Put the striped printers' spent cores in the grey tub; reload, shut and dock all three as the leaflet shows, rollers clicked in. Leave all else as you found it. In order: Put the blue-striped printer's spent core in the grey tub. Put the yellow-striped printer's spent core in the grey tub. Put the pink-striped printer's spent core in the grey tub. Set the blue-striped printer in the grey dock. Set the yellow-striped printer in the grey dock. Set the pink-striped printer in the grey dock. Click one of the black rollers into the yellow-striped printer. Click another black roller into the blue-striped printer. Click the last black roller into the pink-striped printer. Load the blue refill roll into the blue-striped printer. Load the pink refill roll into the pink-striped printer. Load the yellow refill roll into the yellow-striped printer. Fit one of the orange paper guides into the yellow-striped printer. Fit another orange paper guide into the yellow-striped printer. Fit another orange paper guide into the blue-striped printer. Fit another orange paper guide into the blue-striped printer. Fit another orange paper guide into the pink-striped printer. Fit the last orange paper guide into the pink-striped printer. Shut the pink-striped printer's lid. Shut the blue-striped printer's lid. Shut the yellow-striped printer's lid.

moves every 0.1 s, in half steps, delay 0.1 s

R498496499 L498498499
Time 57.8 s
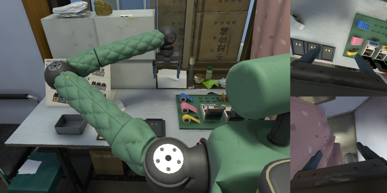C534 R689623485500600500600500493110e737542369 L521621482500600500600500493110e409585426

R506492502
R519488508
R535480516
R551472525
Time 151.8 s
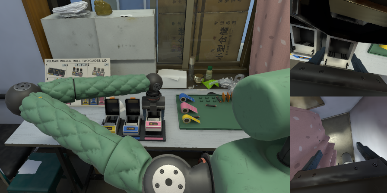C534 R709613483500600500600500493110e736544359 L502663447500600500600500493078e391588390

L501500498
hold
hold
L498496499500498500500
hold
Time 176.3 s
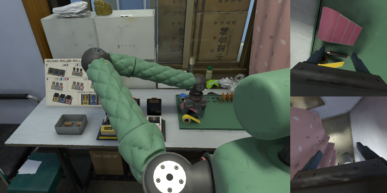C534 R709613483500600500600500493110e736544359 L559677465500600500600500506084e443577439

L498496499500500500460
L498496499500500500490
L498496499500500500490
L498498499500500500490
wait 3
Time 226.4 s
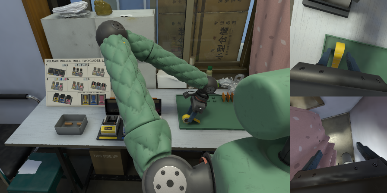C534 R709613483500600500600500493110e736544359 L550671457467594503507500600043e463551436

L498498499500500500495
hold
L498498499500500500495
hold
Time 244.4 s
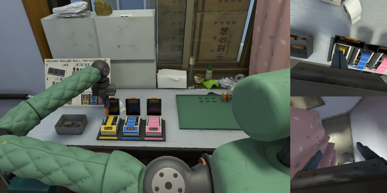C534 R709613483500600500600500493110e735544359 L442651462500600500600500493002e375606354

L501502498
hold
L502498497
hold
hold
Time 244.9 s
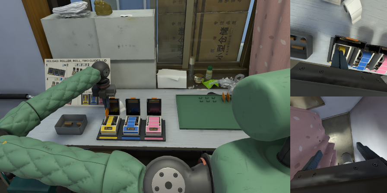C534 R709613483500600500600500493110e735544359 L442652461500600500600500493002e375607354

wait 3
L504498498
L506498499
L503496500
hold
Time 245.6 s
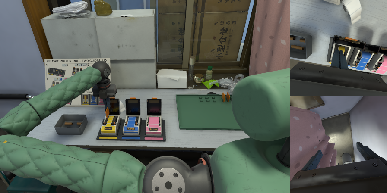C534 R709613483500600500600500493110e735544359 L442652462500600500600500493002e375607354

hold
L502500494502500501500
L503504492
L502512494502498501500
L501516498
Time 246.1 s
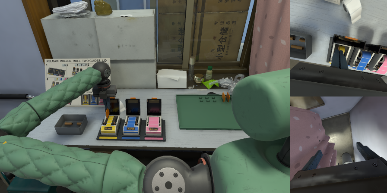C534 R709613483500600500600500493110e735544359 L442653461500600501600500493002e375607354

L501514498
L501508498
L502504497
L502502497
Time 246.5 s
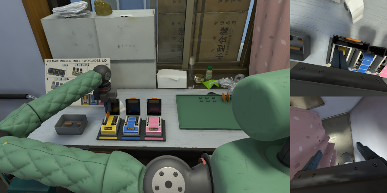C534 R709613483500600500600500493110e735544359 L442656461500600501600501493002e375608353

L501506498
L501510498
L501516498
L501522498
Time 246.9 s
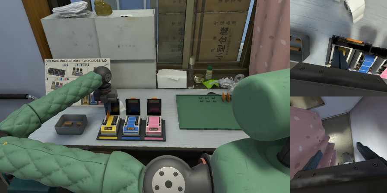C534 R709613483500600500600500493110e735544359 L443658461500600501600501493002e375608353

L501522498
L501516498e503492510
L501508498e501492508
Le503490510
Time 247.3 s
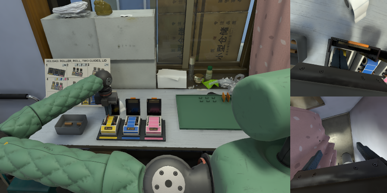C534 R709613483500600500600500493110e735544359 L443664461500600501600501493002e375608353

L501498498
hold
hold
L501496498500500500510
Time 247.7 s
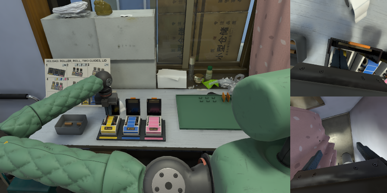C534 R709613483500600500600500493110e735544359 L443664461499600501600501493002e375608353

hold
hold
hold
hold
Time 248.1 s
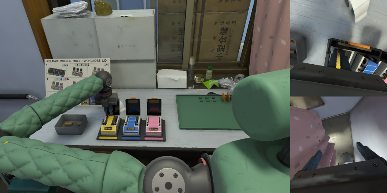C534 R709613483500600500600500493110e735544359 L443664461500600501600501493012e375608354

hold
L500484497
L500466497502502501500
L501442498
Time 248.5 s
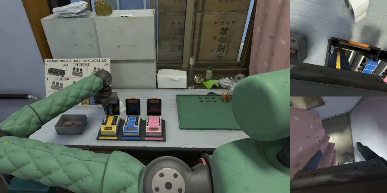C534 R709613483500600500600500493110e735544359 L442662461499600501600501493012e375608353

L504420498
L514408501
L531408505
L567436516e522442562
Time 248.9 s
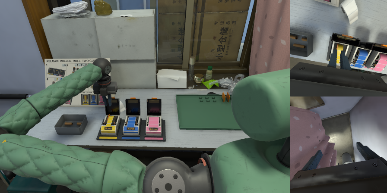C534 R709613483500600500600500493110e735544359 L445645461499600502600501492012e375605355

L600468525e532430585
L615488532e540432595
L618496531e547434598
L618496531500500497500e555440601
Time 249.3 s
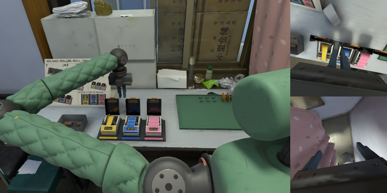C534 R709613483500600500600500493110e735544359 L466639467499600502600501493012e381592370

L621496531e561440601
L621496531
L620496532
L620498532e581456600
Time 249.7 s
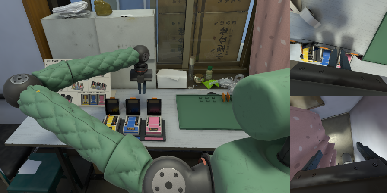C534 R709613483500600500600500493110e736544359 L492639474499600501600501493012e393580390

L615498532e585456594
L617496533e590466594
L617496530e593472590
L618498531e602474588
